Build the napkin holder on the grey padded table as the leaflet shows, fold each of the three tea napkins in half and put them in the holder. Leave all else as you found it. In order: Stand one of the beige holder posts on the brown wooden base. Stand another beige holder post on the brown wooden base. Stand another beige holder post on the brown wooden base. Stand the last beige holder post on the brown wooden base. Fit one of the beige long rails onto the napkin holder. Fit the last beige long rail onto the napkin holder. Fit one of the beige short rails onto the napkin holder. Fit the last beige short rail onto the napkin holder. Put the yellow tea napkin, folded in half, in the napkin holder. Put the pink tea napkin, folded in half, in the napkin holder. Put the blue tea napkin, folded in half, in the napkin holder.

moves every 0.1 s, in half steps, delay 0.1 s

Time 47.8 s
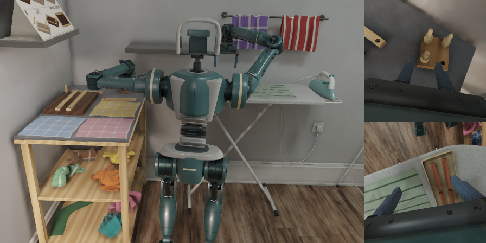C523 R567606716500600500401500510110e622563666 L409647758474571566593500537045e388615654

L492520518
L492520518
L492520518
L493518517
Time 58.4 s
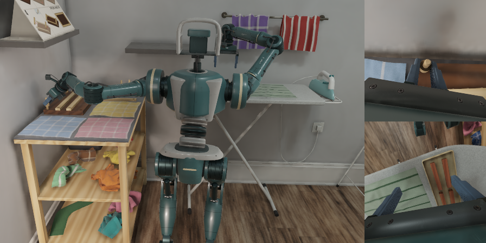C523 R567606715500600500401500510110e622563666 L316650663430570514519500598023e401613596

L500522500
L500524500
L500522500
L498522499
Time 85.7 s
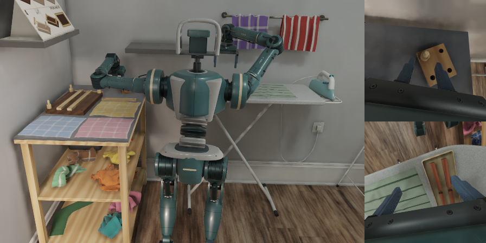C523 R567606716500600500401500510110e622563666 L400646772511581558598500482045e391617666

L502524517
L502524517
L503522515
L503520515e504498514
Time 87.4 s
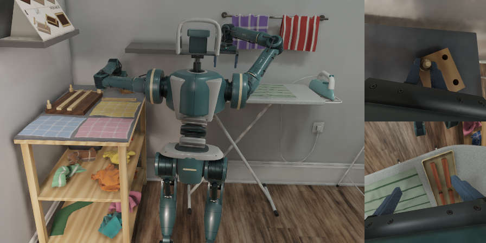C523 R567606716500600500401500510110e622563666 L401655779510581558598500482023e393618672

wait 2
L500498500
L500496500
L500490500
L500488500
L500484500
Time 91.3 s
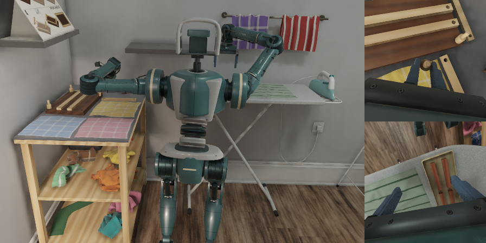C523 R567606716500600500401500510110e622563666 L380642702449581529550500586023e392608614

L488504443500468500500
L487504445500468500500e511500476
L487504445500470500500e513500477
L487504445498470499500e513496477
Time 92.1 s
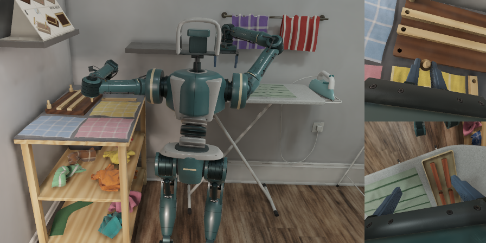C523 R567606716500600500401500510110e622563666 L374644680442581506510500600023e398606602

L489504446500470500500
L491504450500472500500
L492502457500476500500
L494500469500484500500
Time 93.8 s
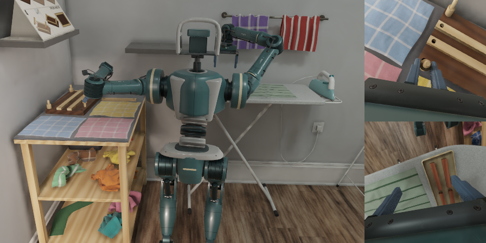C523 R567606716500600500401500510110e622562666 L369645663443581487479500598023e403605594

L490504497
L489502496
L489502496
L490504497
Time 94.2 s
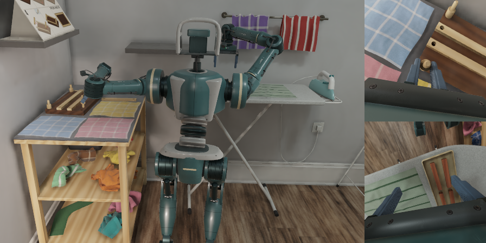C523 R567606716500600500401500510110e622562666 L366646662443581487479500598023e403605594

L490506497
L490506497
L494506499
L498508499
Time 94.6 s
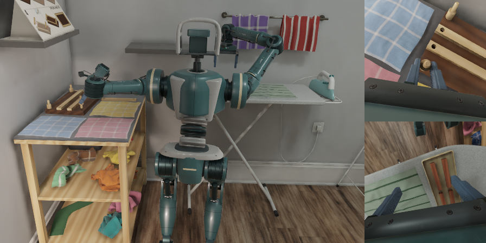C523 R567606716500600500401500510110e622562666 L364647661443581487479500598023e404605593

L500510500
L500508500
L500506500
L500508500
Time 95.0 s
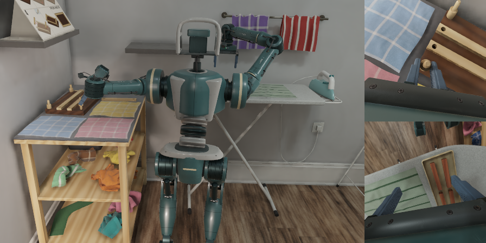C523 R567606716500600500401500510110e622562666 L363649661443581487479500598023e404605593

L500508500
L500508500
L500506500
L501508498
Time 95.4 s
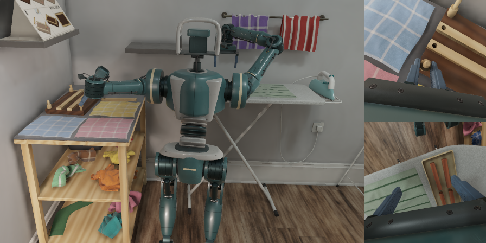C523 R567606716500600500401500510110e622562666 L363651661442581488479500598023e404605593

L501510498
L500514500
L498516499
L498516499
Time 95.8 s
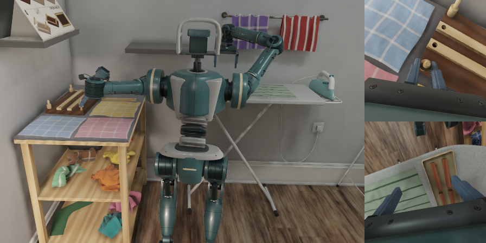C523 R567606716500600500401500510110e622562666 L364651661442580488479499598023e404605593

L499518497
L499520497
L498522499
L498522499
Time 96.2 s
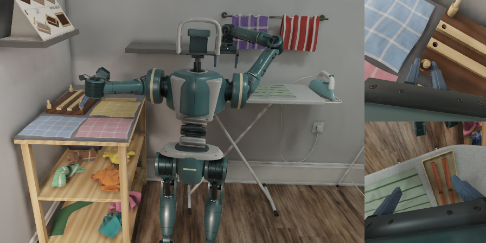C523 R568606716500600500401500510110e622562666 L364652661441580488479499598023e404605593

L498522499
L499522497
L499522497
L499522497
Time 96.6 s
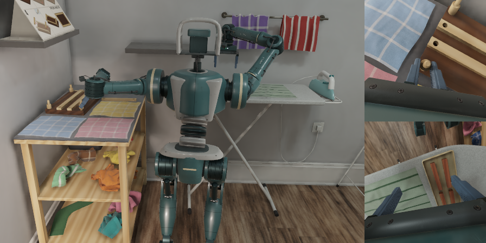C523 R568606715500600500401500510110e622562666 L364653662441580488479499598023e404605593

L498524499
L498524499
L498522499
L499522497
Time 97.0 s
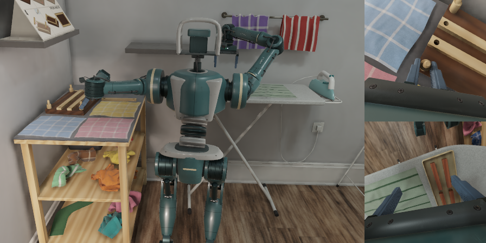C523 R568606715500600500401500510110e622562666 L364655661441580488479499598023e403606593

L499522497
L499522497e499508502
L499524497e498510504
hold
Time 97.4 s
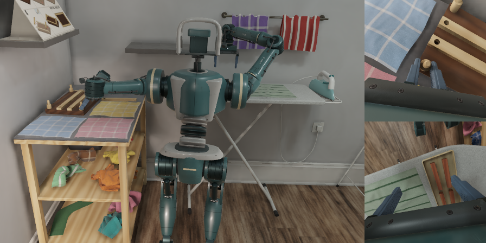C523 R568606715500600500401500510110e622563666 L364656661441580488479499598023e403606593

hold
hold
L498518499
L499514497
L499508497498500495500
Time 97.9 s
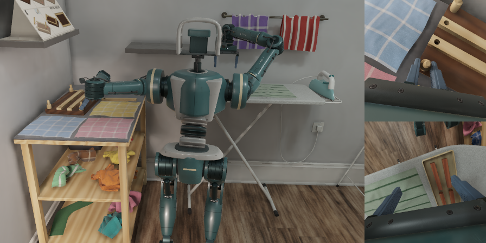C523 R567606715500600500401500510110e622563666 L364656661441580488479499598023e403606593

L499502497
L499500497
L499498497
hold
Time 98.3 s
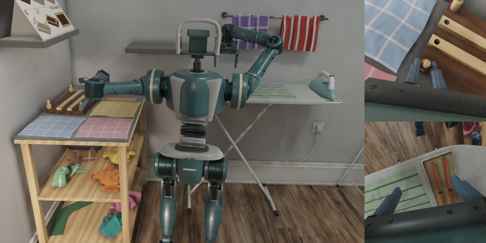C523 R567606716500600500401500510110e622563666 L364656661442581488479500598023e403606593

L499496497
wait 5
L501496498
L503498499
L504498497
L505498498500498500500
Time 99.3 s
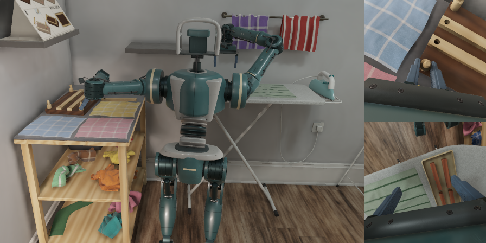C523 R567606716500600500401500510110e622563666 L364656661443581488479500598023e403606593

L510498499498496499500
L513498498498496499500
L513498498498496499500
L513498498
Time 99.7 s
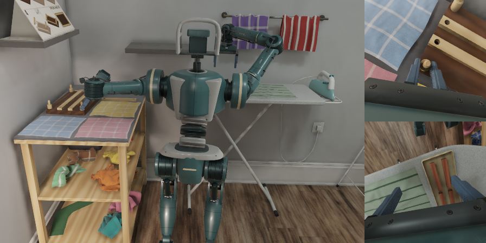C523 R567606716500600500401500510110e622563666 L365656661443581486477500597023e403606594

L513498498498496499500
L514498499
L514498499
L514498499498498499500
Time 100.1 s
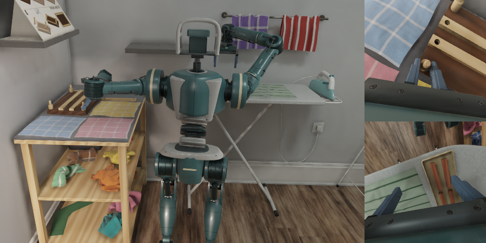C523 R567606716500600500401500510110e622563666 L367656661443581485475500597023e403606594

L512498500500496500500
L512498500
L512498500
L510498499499498497500
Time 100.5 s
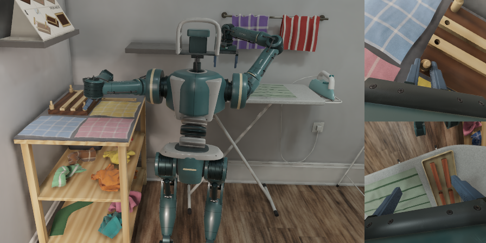C523 R567606716500600500401500510110e622563666 L369656661443580484473500596023e402606595

L508498498
L507498499
L505498498498498499500
hold
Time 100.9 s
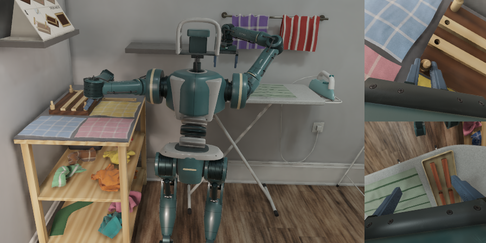C523 R567606716500600500401500510110e622563666 L370656661443581484472500596023e402606595

hold
L503500499498500499522
hold
L501500498
L500500500
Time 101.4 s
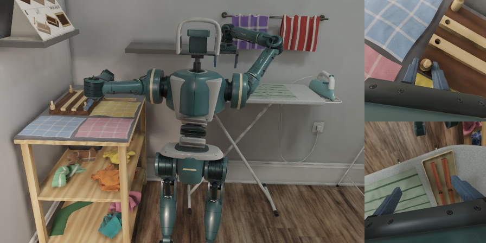C523 R567606716500600500401500510110e622563666 L370656661444581483472500596034e402606595

L502496501
L506490501
L510482503
L514476503
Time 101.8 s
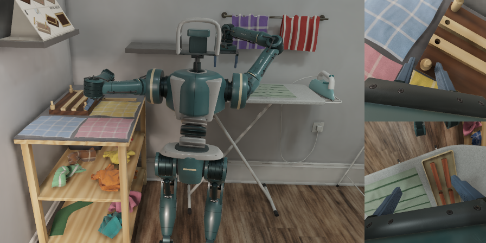C523 R567606716500600500401500510110e622563666 L371655661444581483472501596045e402606595

L518468505
L519466506e500478504
L511478504e501478503
L504492502e500490504
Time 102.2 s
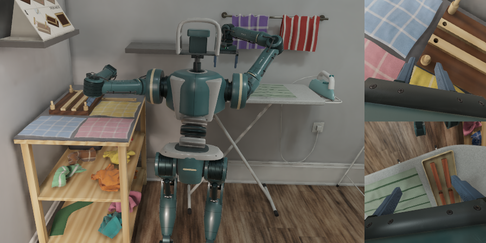C523 R567606716500600500401500510110e622563666 L374648662444581483472501596045e402603596

hold
hold
L497494505502502501500
L496484511501504503500
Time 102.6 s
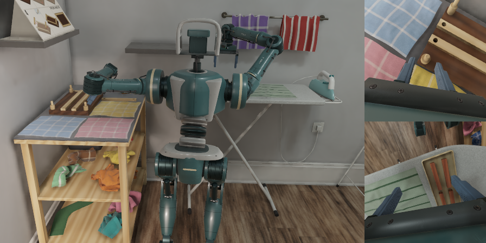C523 R567606716500600500401500510110e622563666 L375647662444581483472501596045e402602596

L490472522501510503500e498478512
L484462533500514504500e496468516
L478456545499518506500
L471456557501520507500
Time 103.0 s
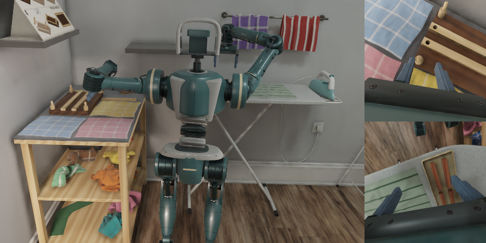C523 R567606716500600500401500510110e622563666 L373642667441580487478500598045e401598599

L465460560501520507500
L464462562500522509500
L463466564498522508500
L460468565501520507500
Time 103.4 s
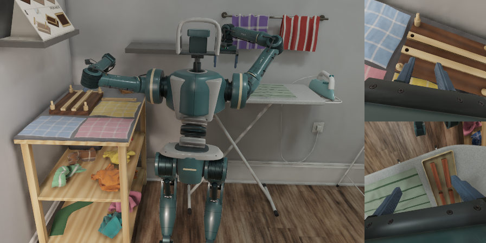C523 R567606716500600500401500510110e622563666 L366633680436576496494499600045e397597607

L463472559501520507500
L471476548501516507500
L481482535500512504500
L487488523501508503500
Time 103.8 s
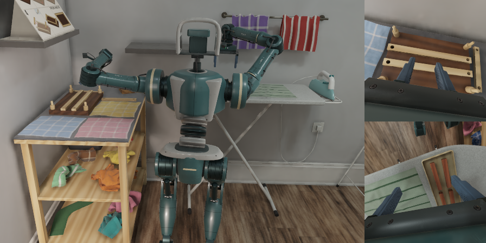C523 R567606716500600500401500510110e622563666 L359627691432573505507499600045e393597615

hold
hold
L500500500
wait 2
L500502500498504499500e498508499
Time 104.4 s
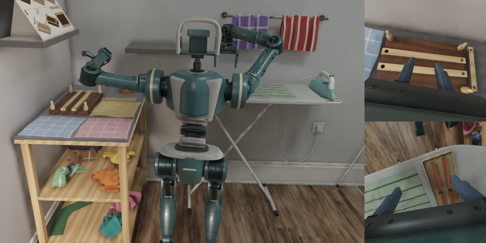C523 R567606716500600500401500510110e622563666 L357625695431572508511499599045e393597617

L499504502496508498500
L498506504496512498500
L498506504496518495500
L498508504493524492500
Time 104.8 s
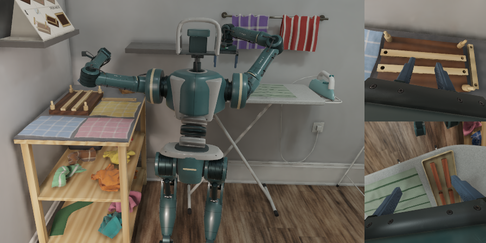C523 R567606716500600500401500510110e622562666 L357626696433573510516501599045e393598616

L496510503491526491500
L498512504491526491500
L500512504491528491500
L500510504491528491500
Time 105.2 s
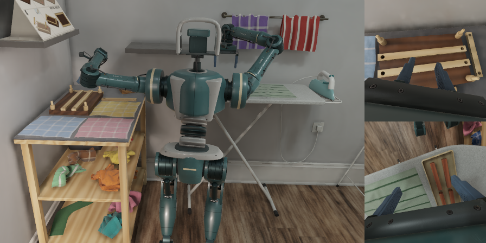C523 R567606716500600500401500510110e622562666 L356628697440578518535505594045e394599613

L498510504493526492500
L498512504493526492500
L498512504491528491500
L498510504491528491500
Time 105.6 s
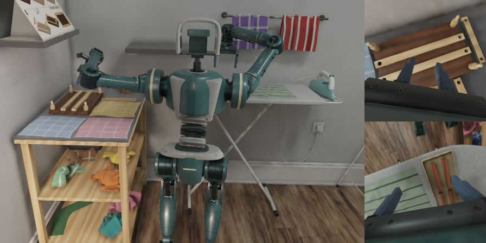C523 R567606716500600500401500510110e622562666 L356630698449583525554508584045e394599611

L500510504491528491500
L501510503490528492500
L501512503490528492500
L499512502493526492500e495516504
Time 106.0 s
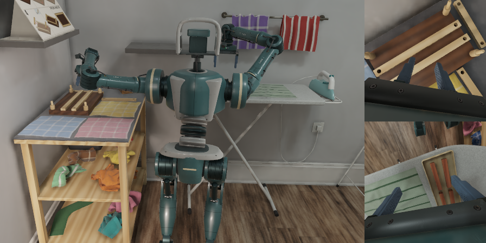C523 R567606716500600500401500510110e622562666 L356632698461587529571509570045e394600611

L499510502493526492500e494516506
L499510502491528491500
L499510502491528491500
L499512502491528491500
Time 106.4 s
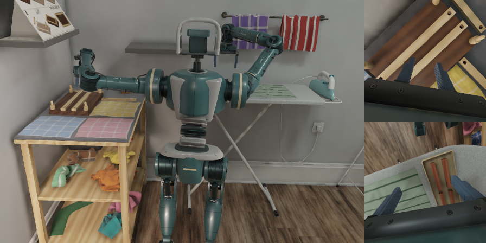C523 R567606716500600500401500510110e622562666 L356634699470591530583508556045e393602612

L499510502491528491500
L499510502491528491500
L500510500491528491500
L500512500490526492500
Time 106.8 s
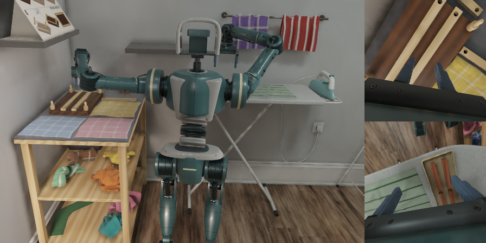C523 R567606716500600500401500510110e622562666 L356637699485595529594505534045e392603616

L501514503492526493500
L500518504494524494500
L498524504494524494500
L499532506493520496500
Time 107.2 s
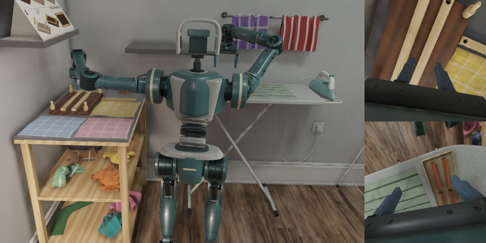C523 R567606716500600500401500510110e622562666 L356640700495597525599501515045e390604620

L498538508494518499500
L499536506497514501500
L500532504497508501500
L499526502498504499500
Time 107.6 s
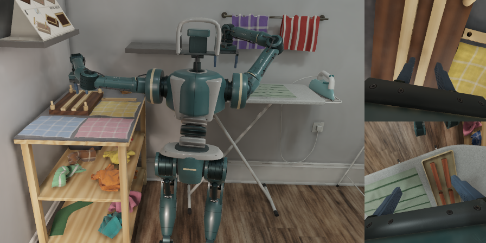C523 R567606716500600500401500510110e622562666 L355647701500598522600500502045e390605623

L500520500500502500500
L500514500
L500508500
hold
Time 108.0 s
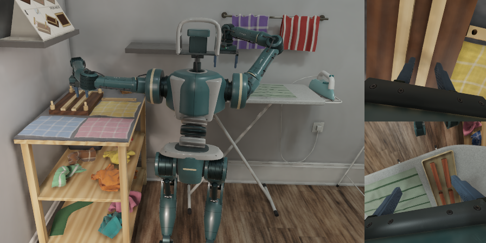C523 R567606716500600500401500510110e622562666 L355652701500598521600500499045e389605623

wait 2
L500500500
L500502500
L500504500
L500508500
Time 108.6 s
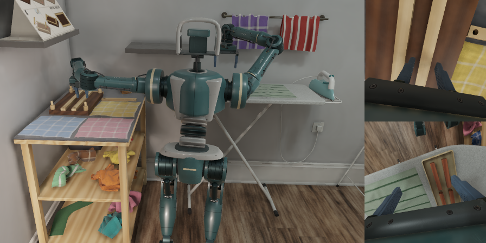C523 R567606716500600500401500510110e622562666 L355653701500598521600500499045e389605623

L500510500
L500510500e500506500
L501510498e499508497
L501510498
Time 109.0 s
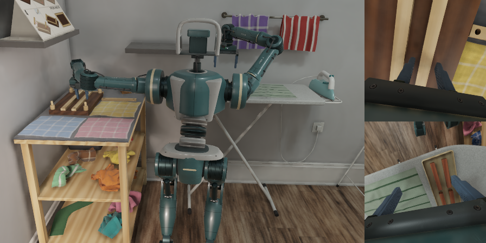C523 R567606716500600500401500510110e622563666 L355655701500598521600500499045e390605623

L502508501
L500506500
L500502500
hold
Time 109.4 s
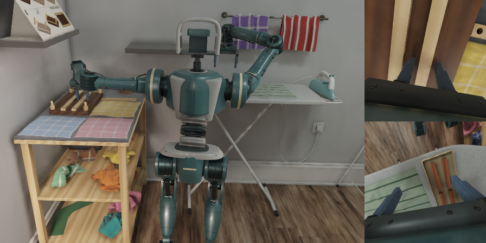C523 R567606716500600500401500510110e622562666 L356657701500598521600500499045e389606622

hold
L500500500498500499467
hold
hold
hold
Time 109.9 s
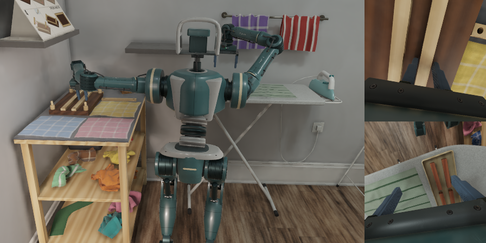C523 R567606716500600500401500510110e623562666 L356657701500598520600500499028e389606623

hold
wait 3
L499498502
L499494502
L500486500
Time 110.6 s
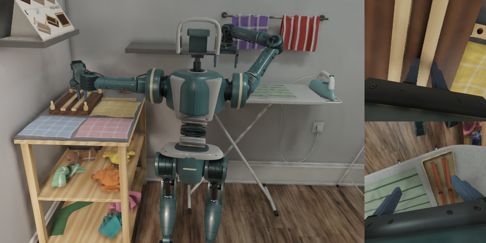C523 R567606716500600500401500510110e623562666 L355657701500598520600500499025e389606623

L501480498
L501476498
L500472500
L502472501
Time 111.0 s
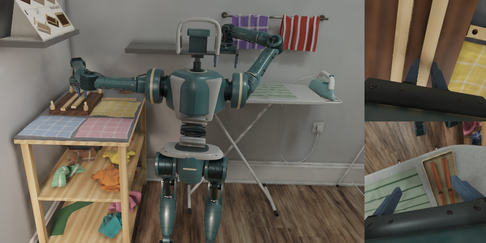C523 R567606716500600500401500510110e622562666 L356653701500598521600500499025e389606623

L506472501
L513474501
L519476499
L523478499
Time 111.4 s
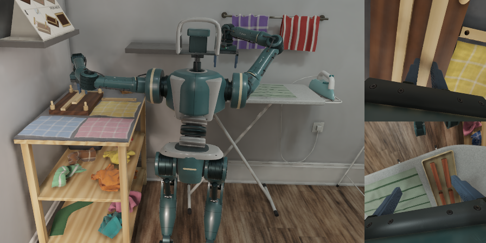C523 R567606716500600500401500510110e622562666 L358646701500598520600500499025e389605623

L525482500
L530488500
L531494501
L533498502
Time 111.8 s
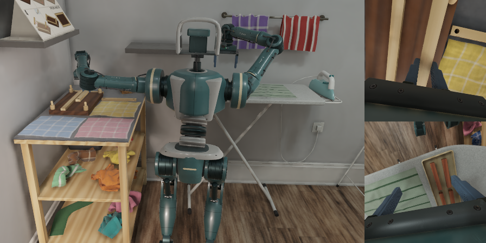C523 R567606716500600500401500510110e622562666 L364643701500598520600500499025e390604621

L531500501e502506492
L525502500
L518504501
L511502501
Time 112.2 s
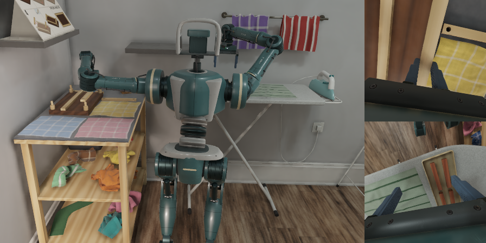C523 R567606716500600500401500510110e622563666 L370643701500598520600500499025e390605619

L506502501
hold
hold
hold
L501502498
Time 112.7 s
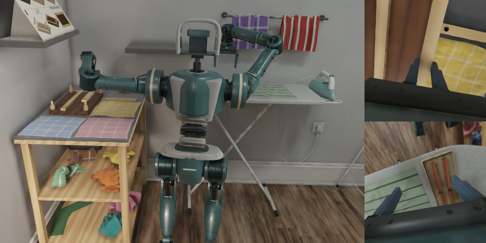C523 R567606716500600500401500510110e622563666 L371644702500598520600500499025e391604619

L503504499
L503504499502498501500
L500504500
L500506500500500500500
